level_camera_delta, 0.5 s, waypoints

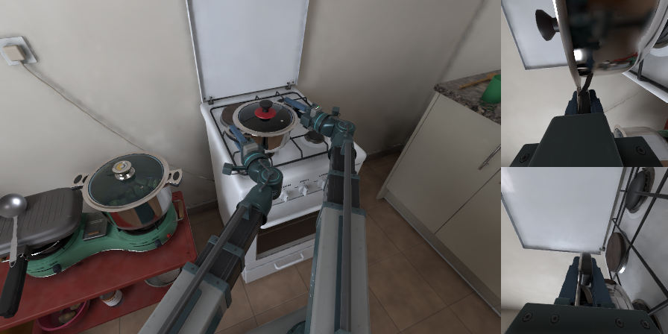R 134 466 799, -65 0 76, 0 100 0, 18. L -53 465 626, -43 0 90, 0 100 0, 18. Camera 618, 0 70 71, 100 0 0

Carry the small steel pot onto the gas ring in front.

R498533499500500500482 L501533500501500500482
